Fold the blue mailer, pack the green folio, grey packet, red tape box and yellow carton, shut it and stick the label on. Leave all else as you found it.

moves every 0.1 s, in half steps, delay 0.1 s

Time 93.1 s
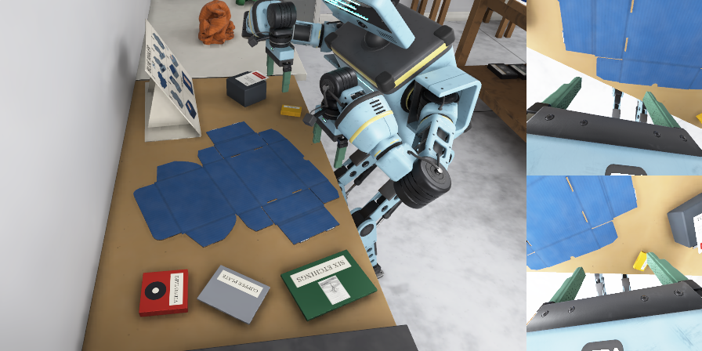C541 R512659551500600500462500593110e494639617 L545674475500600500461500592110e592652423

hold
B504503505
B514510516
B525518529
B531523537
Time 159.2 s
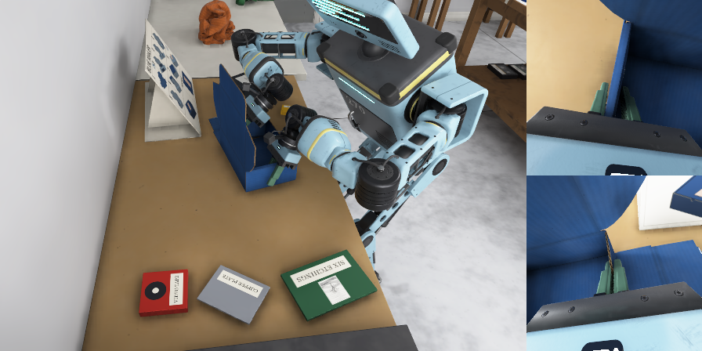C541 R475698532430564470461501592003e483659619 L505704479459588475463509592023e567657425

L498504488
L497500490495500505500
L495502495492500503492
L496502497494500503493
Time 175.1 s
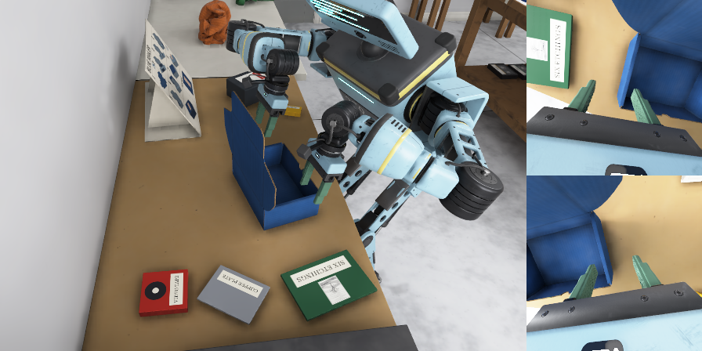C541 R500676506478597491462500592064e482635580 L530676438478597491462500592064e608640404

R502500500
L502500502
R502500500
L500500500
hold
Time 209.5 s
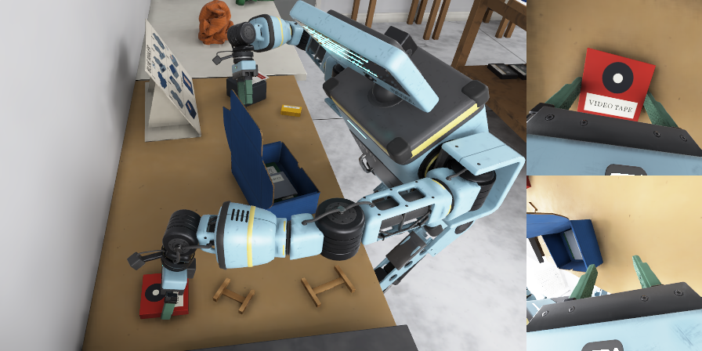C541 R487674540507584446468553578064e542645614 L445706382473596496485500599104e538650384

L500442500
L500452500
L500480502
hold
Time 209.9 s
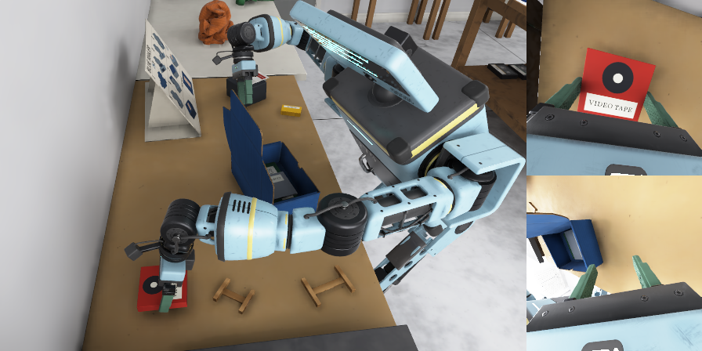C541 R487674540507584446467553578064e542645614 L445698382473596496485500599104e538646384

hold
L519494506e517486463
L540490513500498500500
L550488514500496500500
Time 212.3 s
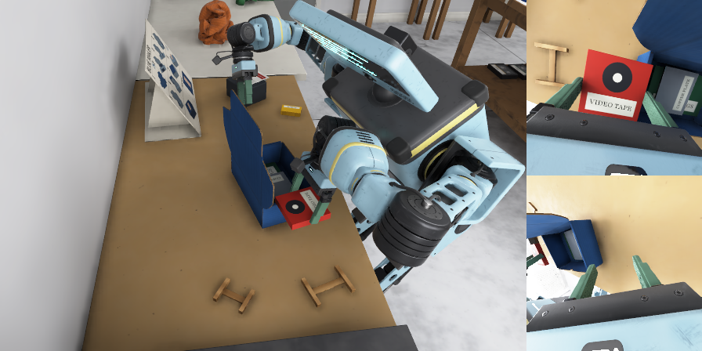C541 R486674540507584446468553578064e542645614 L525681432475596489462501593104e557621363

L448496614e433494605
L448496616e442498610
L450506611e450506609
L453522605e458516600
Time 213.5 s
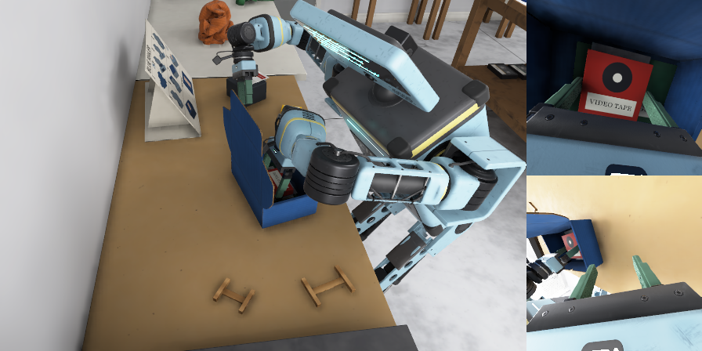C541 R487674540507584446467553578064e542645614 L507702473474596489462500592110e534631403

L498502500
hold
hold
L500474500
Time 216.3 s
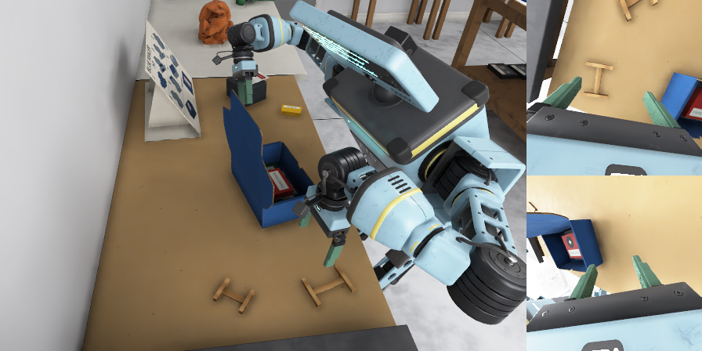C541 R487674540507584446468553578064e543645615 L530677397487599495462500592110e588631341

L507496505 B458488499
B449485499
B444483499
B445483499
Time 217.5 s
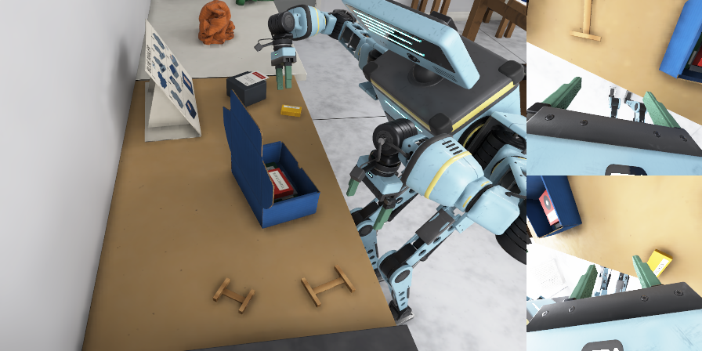C541 R519674567507584446468553578064e576645642 L562677423487599495462500593110e620631368

hold
hold
hold
hold
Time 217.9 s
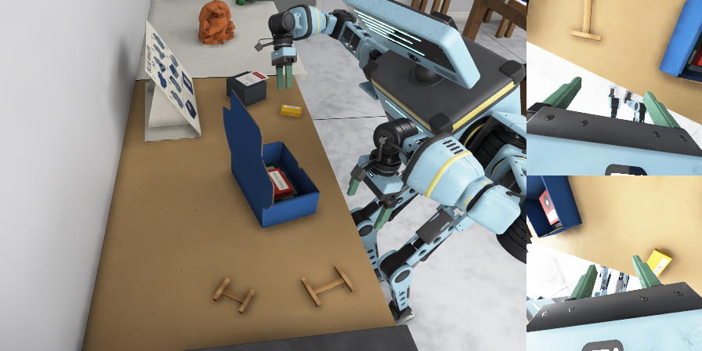C541 R520674567507584446468553578064e576645642 L562677424487599495462500593110e620631368

R508518513516516498511 L473498481519500508500
R515536526532530496500 L445496463538500515500
R520542530540536495500 L433494450547500520500
R520542532540536495500 L431492452545500520500
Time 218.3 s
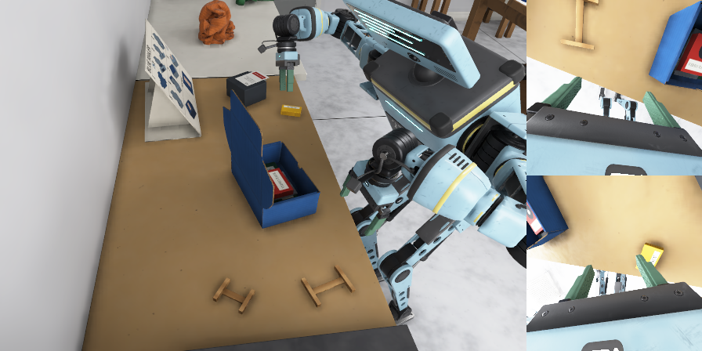C541 R522679571502591458481541589075e578644642 L555676419481597513463481591110e625635365

R520542534540536495500 L431490452545498520500
R523542535540536495500 L438490456543498519500
R522540533540536495500 L462494469528500513500
R520536530536534495500
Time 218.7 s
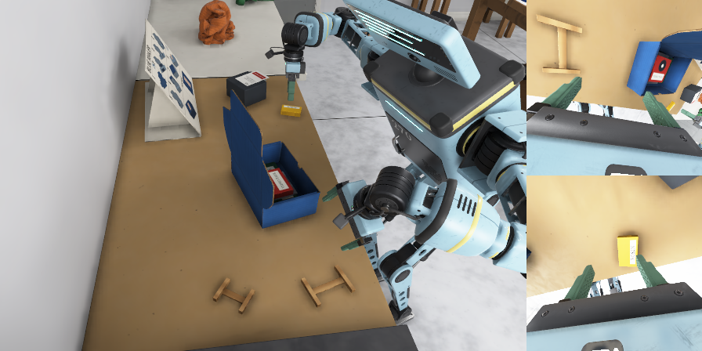C541 R527688578499599486508514599075e579643642 L541674410469585542467449579110e631643363

R512524519522522497500 L498500500
hold
R502500502
hold
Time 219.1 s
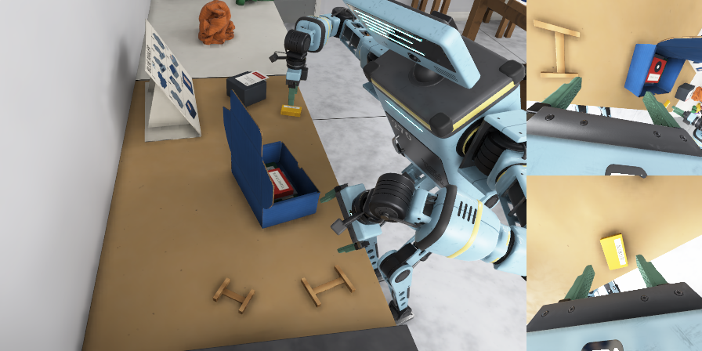C541 R529692581500600500521500598075e576643642 L540674409468584544468447579110e632644363

R500506500
R498532502500498500500
R499558504500496500500
R499562504500496500500
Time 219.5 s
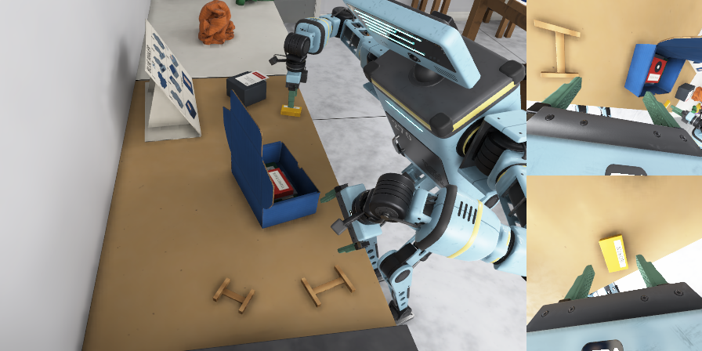C541 R529696581500600500520500598075e577643642 L541674409468584543468447579110e632644363

R500552502
R500532500e498510500
R500516498e498508500
R498506498
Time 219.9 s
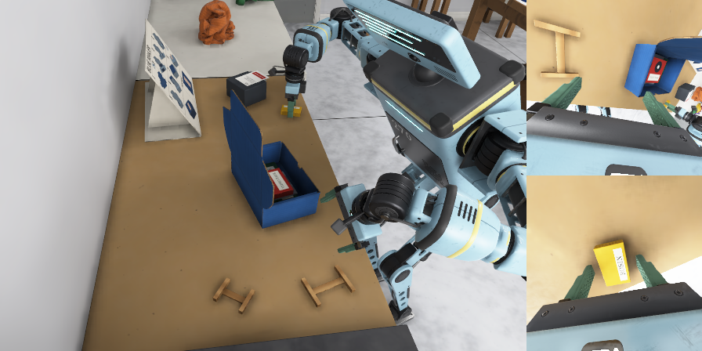C541 R529706582500600500519500598075e577643642 L541674409468584543468447579110e632644363

R500504500
hold
R502500502500500500463
hold
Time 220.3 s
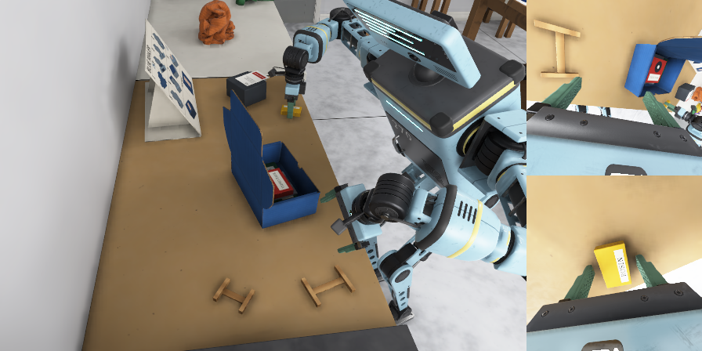C541 R529707582500600500519500598075e576643642 L541674409468584543468447579110e632643363

R500500500
hold
hold
hold
R500494500500500500493
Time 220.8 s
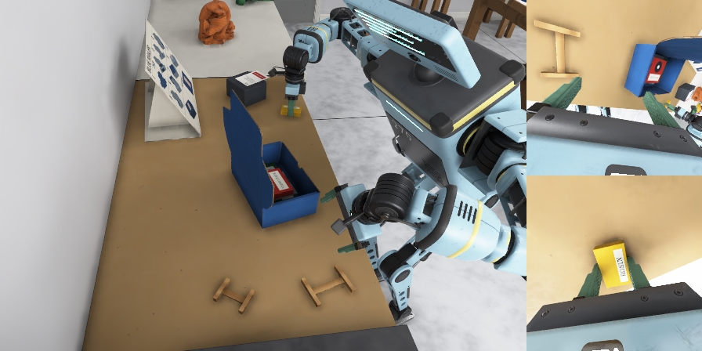C541 R529707582500600500519500598044e576643642 L541674409468584543468447579110e632643363

R500466500500500500504
R500442500
R500454500
hold
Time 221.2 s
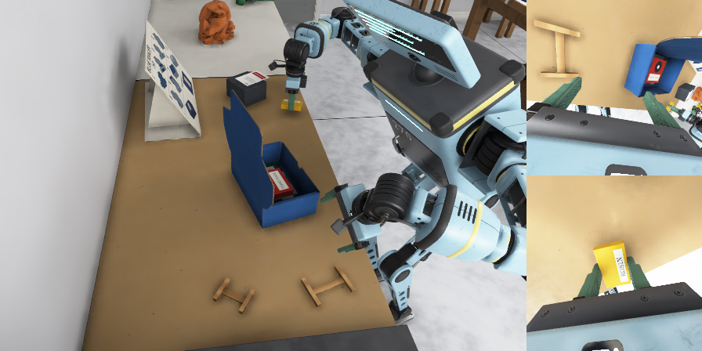C541 R529699582500600500519500598044e577643642 L541674409468584543468447579110e632643363

hold
hold
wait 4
R498500500
hold
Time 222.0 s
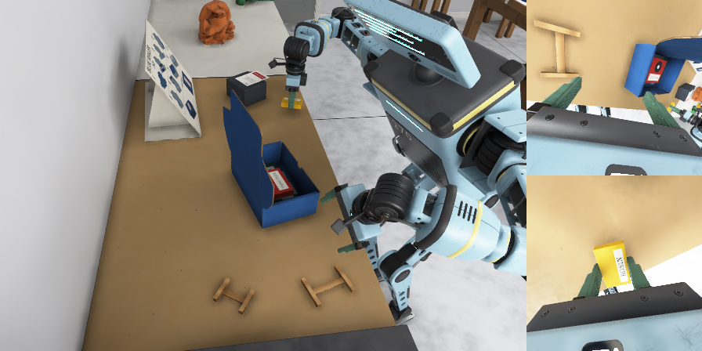C541 R529698582500600500519500598044e577643642 L541674409468584543468447579110e632643363

hold
hold
R480486456500488500500
R460472412500478500500
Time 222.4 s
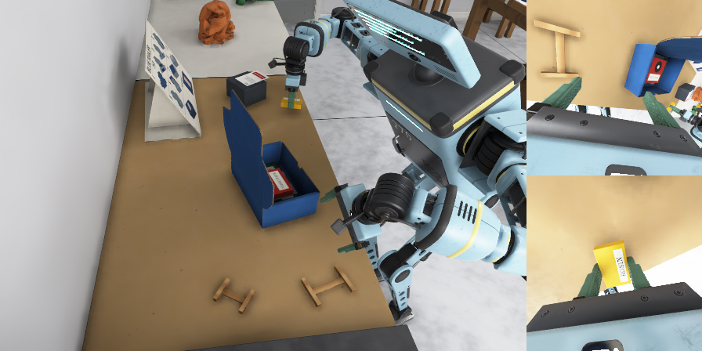C541 R528698581500600500518500598044e577643642 L541674409468584543468447579110e632643363

R450466394502474500500
R452468393500474500500
R454468395498474500500
R454466395500476502500e395510409
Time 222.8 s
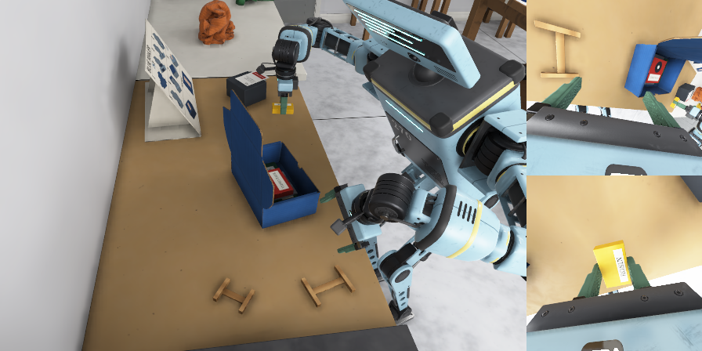C541 R518691559501600500499500600044e552649630 L540674409468584543468447579110e632643363

R454466395500476502500e407500405
R456468395500474500500 Le502492500
R462472392500474500500
R468476389498474502500e440478397
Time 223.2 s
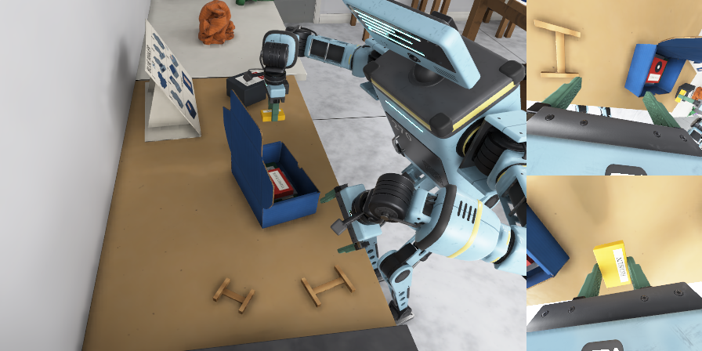C541 R508684536501600500480500598044e531650610 L540674409468584543468447579110e632643363

R483484387498474502500e453466401
R497490383498476500500e463462404
R505496382498486500500e468476393
R509500382500494500500e474488388
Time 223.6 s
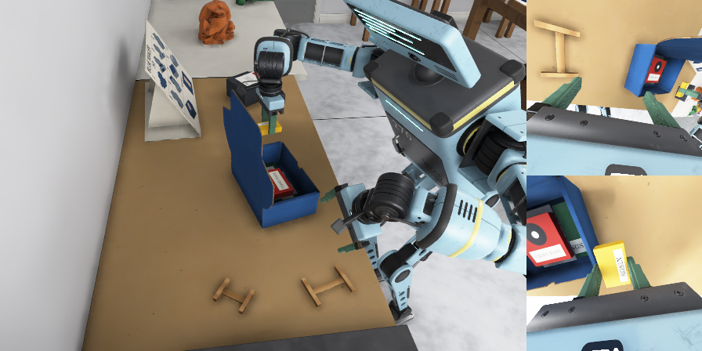C541 R505681512500600500463500593044e520644588 L541674409468584543468447579110e632642363

R509500382e484492389
R509496382e492490388
R509498382e500492391
R508516390e506500392
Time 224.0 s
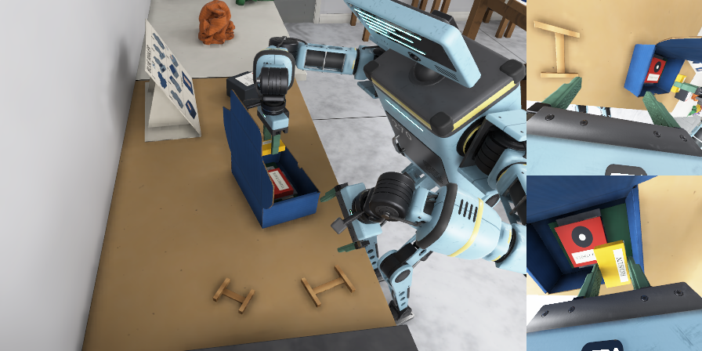C541 R507680486501600501462500592044e516641564 L541675409468584543468447579110e632642363

R504546419
R502584455
R500580484
R500552498
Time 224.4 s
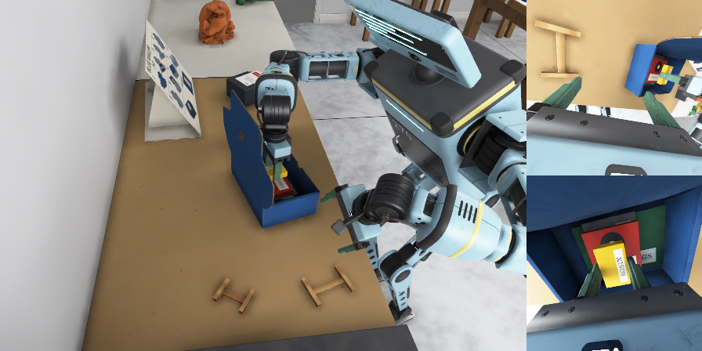C541 R508692471501600501462500592044e517645547 L541675409468584543468447579110e632642363

R500528502
R500518502500500500523
hold
R500504500
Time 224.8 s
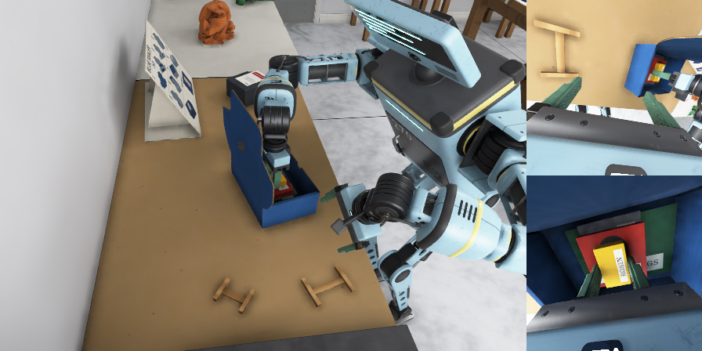C541 R508698471500600500462500592052e517649547 L541674409468584543468447579110e632642363

hold
hold
hold
R500474500 L479512511493520511460
R498446502498498502469 L456522520489542524460
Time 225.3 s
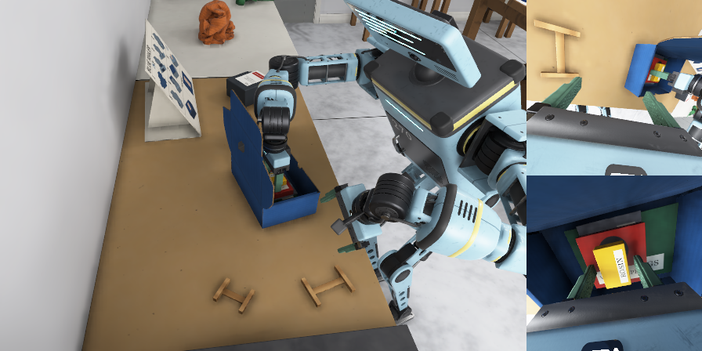C541 R508698471500600500462500592067e517650547 L541674409468584543468447579110e632642363

R492418513490480503500e496458529 L447510523487552526460
R482408533483460506500 L446488519485552526460
R468432567479450509500 L448468519485552528464
R458472598479448509500 L452460516485552528500
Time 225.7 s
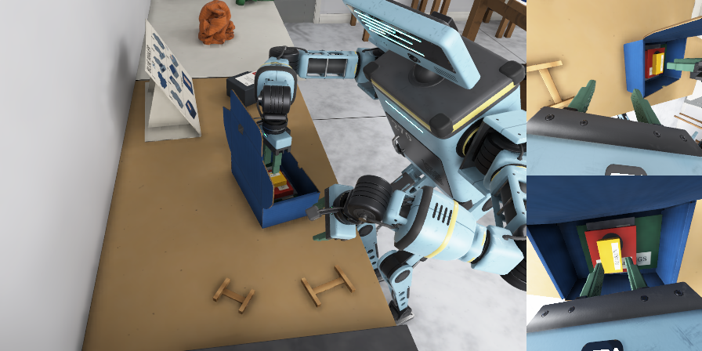C541 R506683474498600493449505586036e516643553 L530676413469583547506452588057e621645365

R452500615481450507500 L455456514485552526500e447484523
R453504617481450507500 L457454512485552526500e449478525
R454502615479448507500 L459454511485552528500
R454504615479448507500 L459456511487552526500
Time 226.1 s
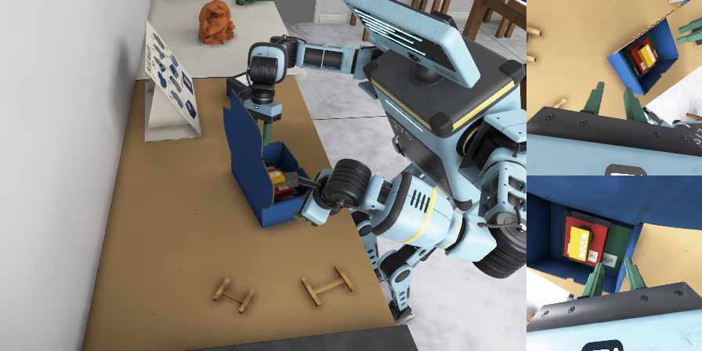C541 R497679497497597477420511559036e518646581 L521667417471582550548467581036e610642370

R452502615479448507500e544514603 L457452512487552526500
R452496609481450509500 L457454512485552528500
R446468569479450509500 L459454511485552528500
R440436520479448509500 L461458509487548526500
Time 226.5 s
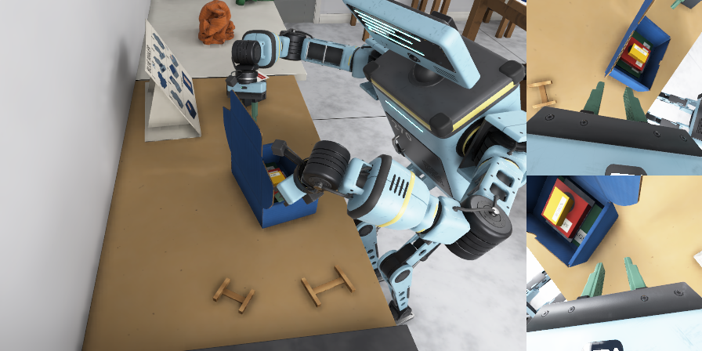C541 R487679522502592462404512524036e527650604 L512657419476581553580487558036e598639378

R443416467479448509500 L474476505492530515500
R453408433481448509500 L490494501497512506500
R464412422483452508500 L500498498
R466418426483458508500
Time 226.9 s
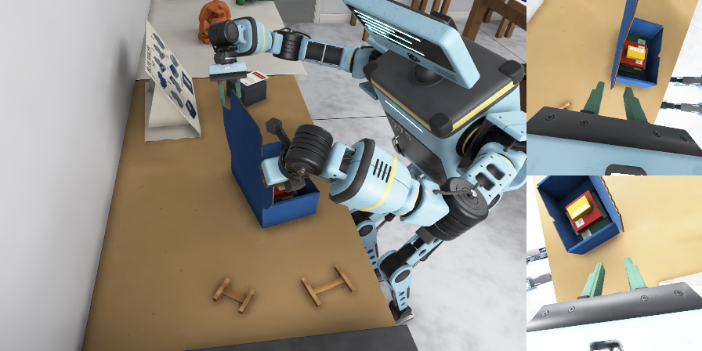C541 R475663519514586451401507485036e521646592 L506651421479582553593500538036e590635385

R475440447487468506500
R488470473
hold
hold
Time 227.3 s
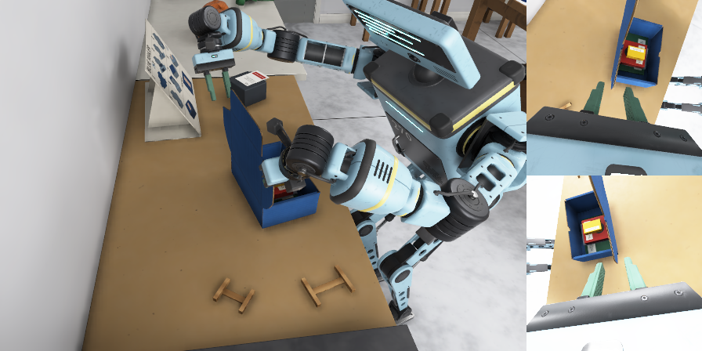C541 R470650508523582447408501462036e517639574 L506651420478582553593500538036e590635385

hold
R507526479500498500500e500508502 L498526512500498498500e503510494
R513550460500498500490 L495550527500498498490e505518493
R511552462 L492552529500498498500e498522498
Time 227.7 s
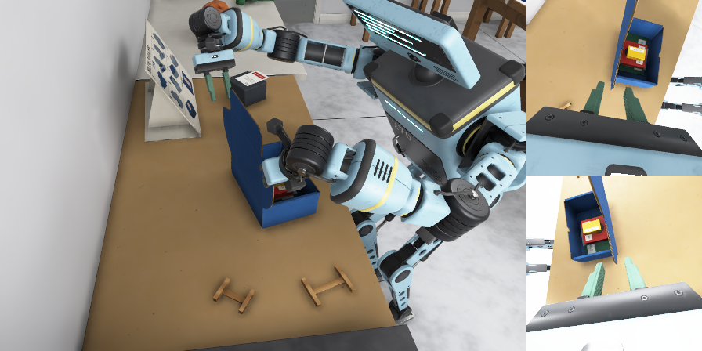C541 R471652506522582447408500462036e517639574 L506653422478582553592500538036e591636384

R509538475500500500481 L491538521500498500483
R506520487 L494520515
R503510494500500498488 L499510506502500500488
hold
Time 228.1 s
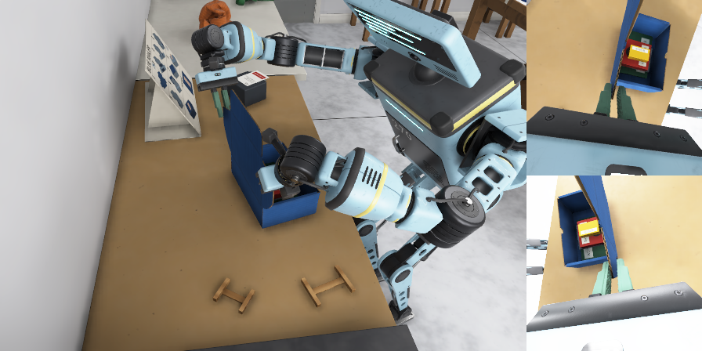C541 R473661500523582447408501461012e517644574 L505661427478582553592500539012e590640384

R502500500500504500500 L500502500500498500500
R508500501500522500500 L507502505500480500500
R517500504500542500500 L515500510498458500500e544494464
R525500503500558502500 L520500518498440498500e553480461
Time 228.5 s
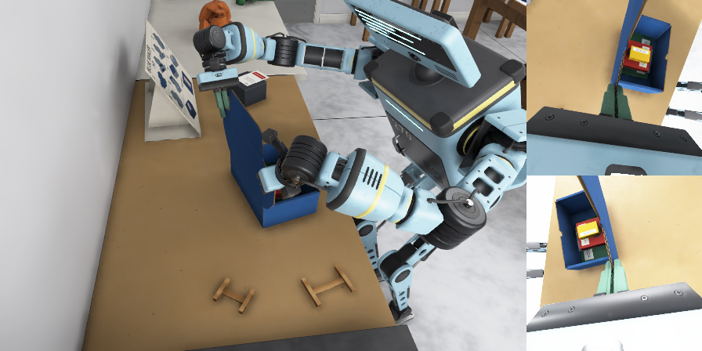C541 R473661500519582446405501468002e517645576 L505661427475582552589499545002e592640383

R531502502502568500500 L521502522500430498500e549470470
R532502498502572498500 L519502524500428498500
R529500492502572498500 L515502526499428496500
R529500490502572498500 L512502527499428496500
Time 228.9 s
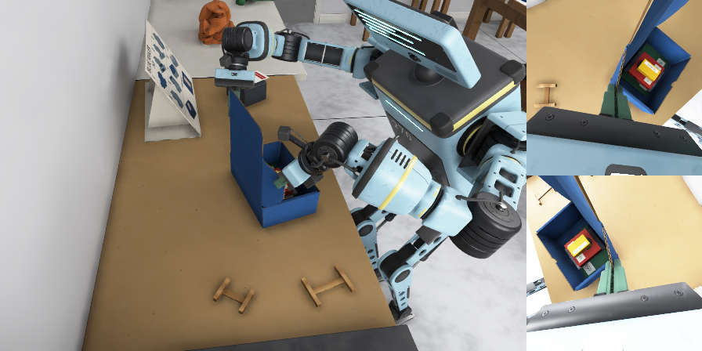C541 R479661501491582443401500516002e521647592 L510661431453581533558500582002e602635376

R526500487502572500500 L508502529499428496500
R526500483502572500500 L504502530499426496500e467442541
R523500479502574498500 L500502532499424496500e451438559
R521500473502580498500 L494502533501418496500e437448575
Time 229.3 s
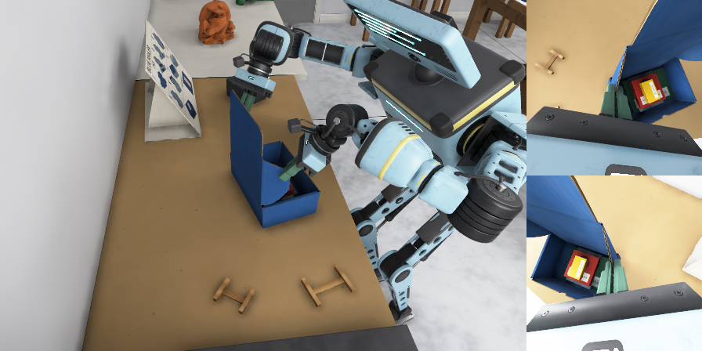C541 R485661498463582456424500565002e522643592 L512661437442582504507500600002e599626380

R516500468502586500500 L490502534501414496500e427460590
R512500466502582500500 L486502530499416496500e428472598
R508500469502572500538 L483502524500426498538e439486591
R504500481502542500500 L490502513502458498500e468492552
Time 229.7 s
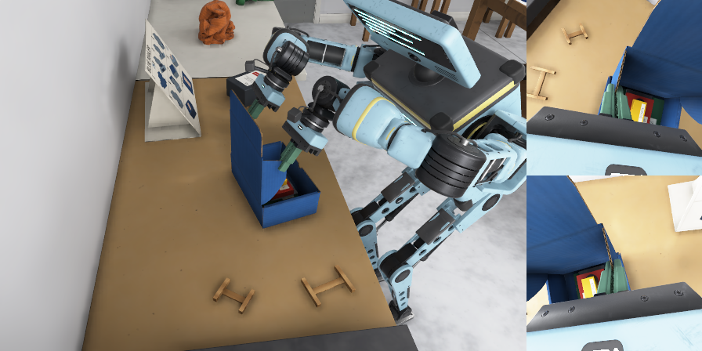C541 R488661492445582486475500597002e517637574 L510661444451582470448501585002e585617398

R498498500500508500540 L502500498502494500540
R487486542500484500536e507494556 L521486463500516502537
R477472572500478500532 L536470437502522502532
R477448557495488493500 L527446444510512501500
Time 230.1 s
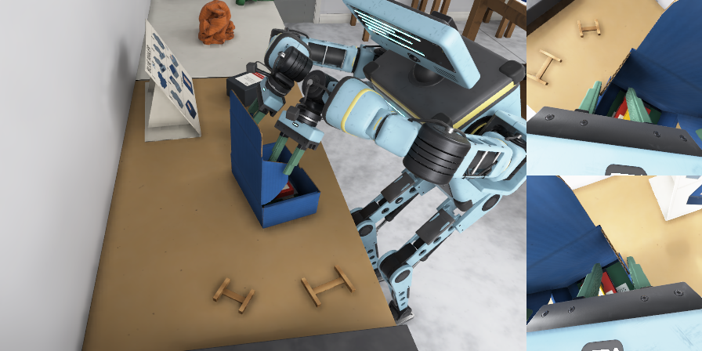C541 R488660493444582493488500599052e517635571 L511661442456582464437500578052e584616401

R481432527486504484500 L508434467520496499500
R476442515474520469500 L494444471540480497500
R468466518462532454500 L491466463560470496500e526518464
R464488517452538444500 L487488461574462497500e527536456
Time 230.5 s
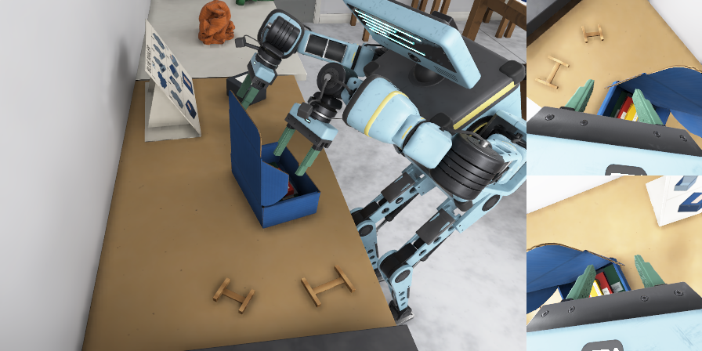C541 R483648502454587484490513599070e519633580 L514649433456587478436488576070e592615391

R465502511448540440500 L484500466580460496500e523548457
R466514504446542438500 L480512472582458495500e523560457
R467518498445542436500 L477518477582458497500e523564459
R471524494448542438500 L475524481580460498500
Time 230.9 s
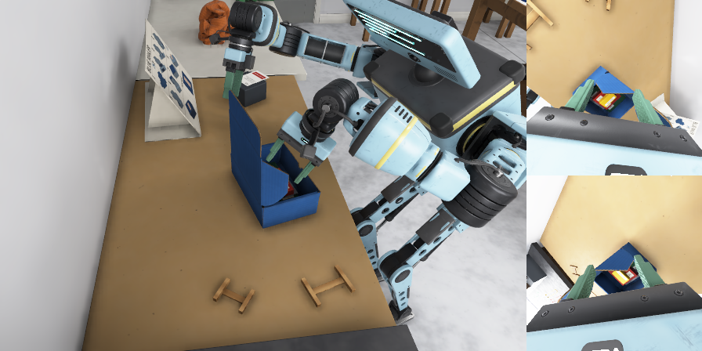C541 R476647505485590459531544584070e519639583 L510648426460590518418457537070e597624382

R475526493453538446500 L478524485574462498500
R481524492462530456500 L483522490558470499500
R487518494472522469500e507530519 L487516494542480499500
R494510497484512484500 L492510497522490499500
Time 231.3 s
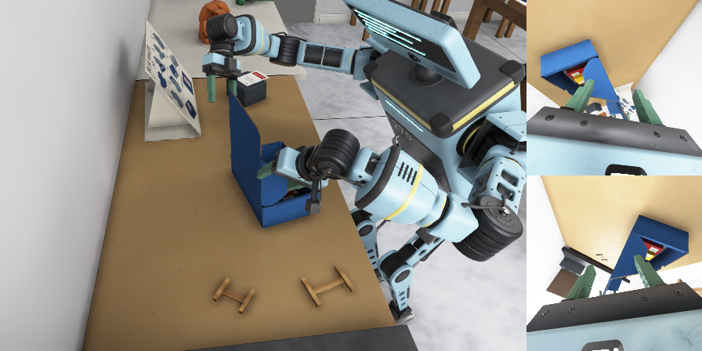C541 R470652503503572431569548554070e519649586 L505653422453572550413452488070e603638375

L498504498508496501500
hold
hold
R512502480 L489504528
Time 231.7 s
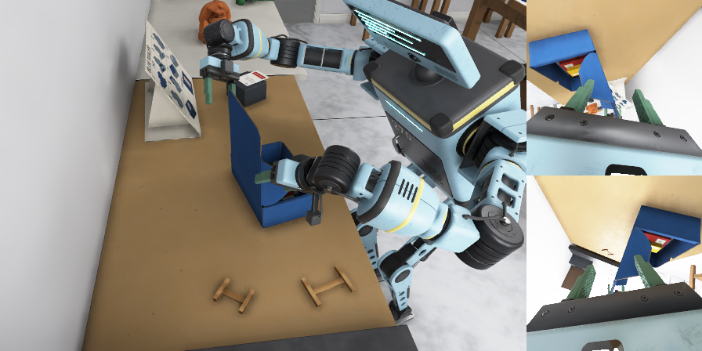C541 R469654503504567426575547546070e520651588 L504654422450567555414454478070e604642374

R523506461 L481506553
R530506454 L482506563e474490517
R533502455500502500500 L487502558
R533500457 L491500554500502500500
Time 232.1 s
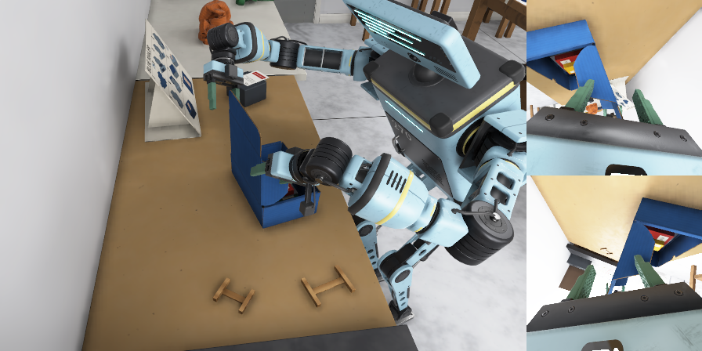C541 R473654497504567426575547547070e519652586 L502655431450567555414454479070e600641376

R527502460500500500490 L490502546500502500490
R520506479 L498504529500500500500
R518508500500500500490 L512508515500500500487
R526510511 L526508511
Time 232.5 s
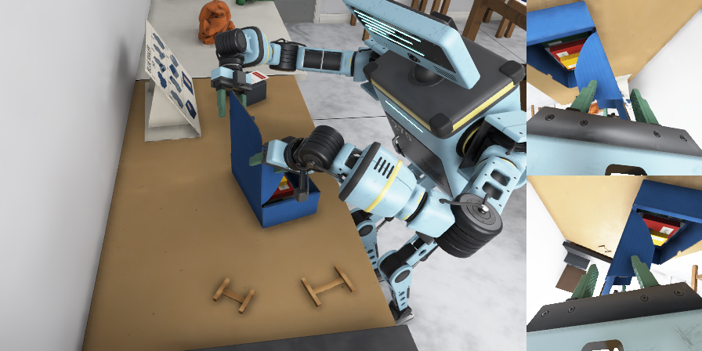C541 R479655489504567426575546547060e519653584 L500656440451567555414454480060e596640379

R532510512498500500497 L532510514500500500497
R536514514 L534514516
R536518515 L536520515
R536524515e515508534 L537526517
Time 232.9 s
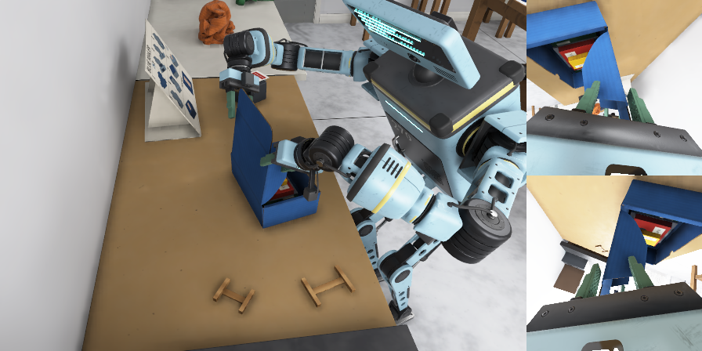C541 R485657492504567426575547546050e521655590 L507658442451567555414454480050e600641376

R536530514500500498496e517508536 L535530518500500500496
R534534512 L532534516
R530534512 L530536514500500500497
R534528514 L532530514e519504490
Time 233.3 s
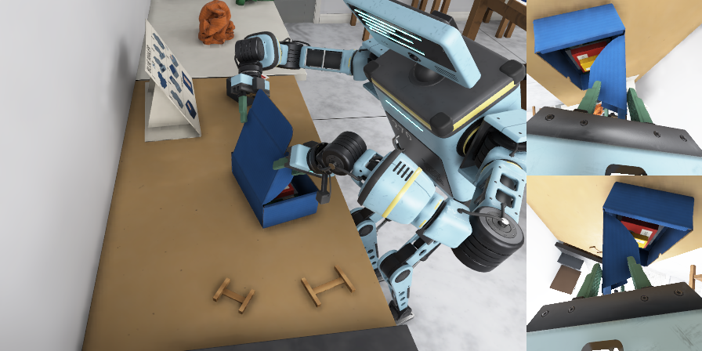C541 R493663495504567426576547546046e524658597 L514663446451567555414453480047e605643373

R536520515 L537524517
R532526512 L532528514
R521534507500500500503 L519534510
R510526503 L509526505
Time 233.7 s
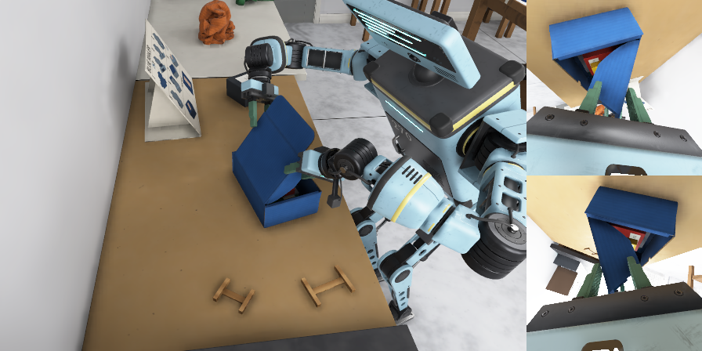C541 R500669498504567426576547546047e528660604 L521669449450567555414453480044e609645370

R502512502500500500495 L502512502
R500502500
hold
hold
